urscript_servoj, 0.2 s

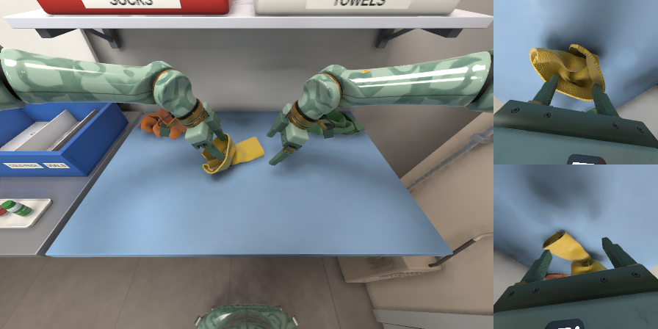R joints 122 33 -116 99 -86 55 -49, 568 -78 880, 14 41 -90, -99 0 -16, 95. L joints 123 33 -115 99 -86 57 -49, 564 76 886, 13 -40 -91, 99 0 14, 64. Torso joints 202. Base. Head 0 50. Camera 206 0 1229, 64 0 -77, 0 -100 0
servoj([2.1354, 0.5803, -2.0197, 1.7329, -1.5078, 0.9622, -0.8488]) # right
rq_move(34) # right
servoj([2.1446, 0.5712, -2.0100, 1.7321, -1.4994, 0.9952, -0.8526]) # left
rq_move(107) # left
set_torso([0.202])
set_base([0.000, 0.000, 0.0000])
set_head([-0.0006, 0.8727])

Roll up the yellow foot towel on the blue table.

servoj([2.1361, 0.5802, -2.0198, 1.7341, -1.5085, 0.9620, -0.8472]) # right
servoj([2.1748, 0.5951, -2.0033, 1.7596, -1.4923, 1.0203, -0.8569]) # left
rq_move(118) # left
